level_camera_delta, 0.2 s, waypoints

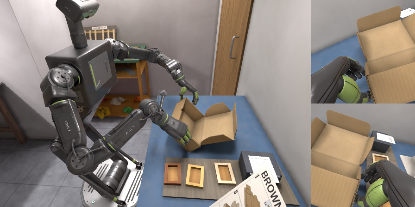R 67 584 636, 7 93 36, 92 7 -38, 40, tips 15 19 125, 21 74 126, 4 74 125, -12 75 122, -28 77 109. L 141 585 888, -14 93 -34, -98 -8 18, 40, tips 14 -19 124, 21 -74 126, 4 -74 126, -12 -75 122, -28 -77 109. Base. Camera 694, -3 54 84, 100 6 0

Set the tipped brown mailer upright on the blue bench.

R489510512496497484499t504500500i501500500m500500500r500500500l500500500 L483508506495498484501t506501500i500500500m500500500r500500500l500500500 B500500500
